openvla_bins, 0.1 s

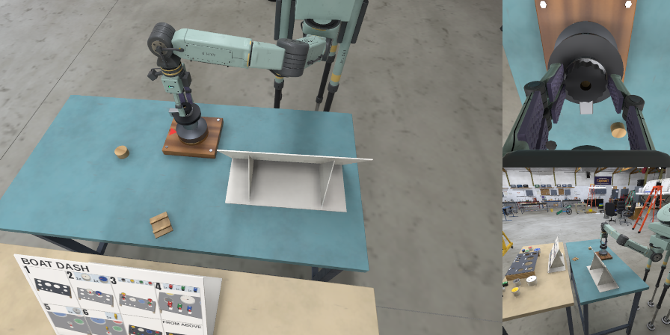R -237 -219 935, 2 53 85, -12 84 -52, 52. Base. Camera 858, -3 -53 -85

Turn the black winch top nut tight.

128 128 128 127 106 92 110 128 128 128
